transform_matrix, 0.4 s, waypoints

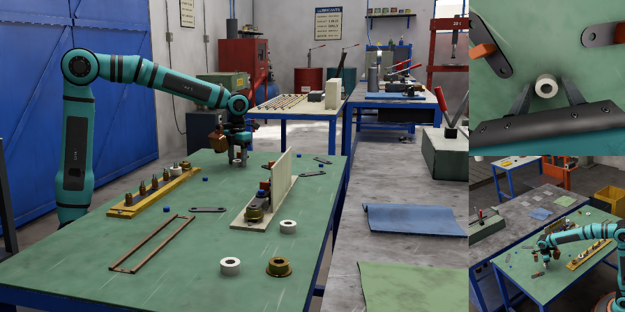R 544 355 15, 0 0 -100, 91 -42 0, 58. Base. Camera 1164 -1110 429, -38 89 -24, 92 39 -2
matrix: 0.420 0.907 0.000 0.544 0.907 -0.420 -0.001 0.355 -0.001 0.000 -1.000 0.015; gripper: 0.058
base: 0.000 0.000 0.000

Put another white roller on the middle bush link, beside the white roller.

matrix: 0.428 0.904 -0.002 0.543 0.904 -0.428 -0.003 0.351 -0.004 -0.001 -1.000 0.023; gripper: 0.030
